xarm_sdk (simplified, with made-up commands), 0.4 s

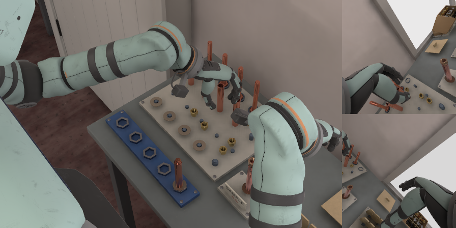R 449 -131 269, 0 0 -100, 100 0 0, 81, tips 13 -10 103, 18 89 104, 3 90 105. L 487 118 158, 3 -16 -99, -95 29 -8, 31, tips 13 -18 105, 20 -62 106, 5 -61 105. Base. Camera 2 -404 998, 35 52 -78, 79 -61 -4
right.set_servo_cartesian([448.9, -130.6, 268.8, -179.8, 0.1, 90.0])
right.set_gripper_position(850)
right.move_thumb(12.6, -10.3, 103.3)
right.move_index(17.8, 89.0, 104.3)
right.move_middle(3.4, 89.6, 105.3)
left.set_servo_cartesian([487.1, 118.5, 158.0, -175.3, -8.4, -107.6])
left.set_gripper_position(323)
left.move_thumb(13.0, -18.2, 104.5)
left.move_index(19.9, -62.0, 105.5)
left.move_middle(5.2, -60.7, 105.4)
base.move(0.0, 0.0, 0.0)

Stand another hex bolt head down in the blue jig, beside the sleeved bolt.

right.set_servo_cartesian([448.7, -130.6, 268.9, -179.9, 0.1, 90.0])
left.set_servo_cartesian([578.7, 137.7, 150.5, -173.4, -5.1, -111.7])
left.set_gripper_position(251)
left.move_thumb(13.0, -20.4, 104.5)
left.move_index(19.9, -58.0, 105.4)
left.move_middle(5.2, -57.6, 105.4)
base.move(-0.1, 0.0, 0.0)
